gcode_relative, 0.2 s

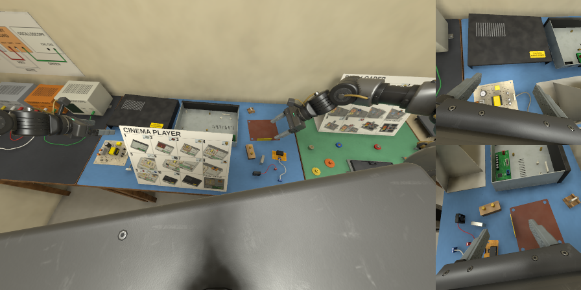R 465 -351 124, 9 57 -82, 99 -16 0, 84. L 568 434 176, 47 -33 -82, -57 -82 0, 110. Base. Camera 114 -11 701, 47 -8 -88, -17 -99 0

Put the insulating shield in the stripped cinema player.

T1 G91 G1 X5.9 Y3.3 Z-28.5 A0.1 B0.1 C1.0 S44.3
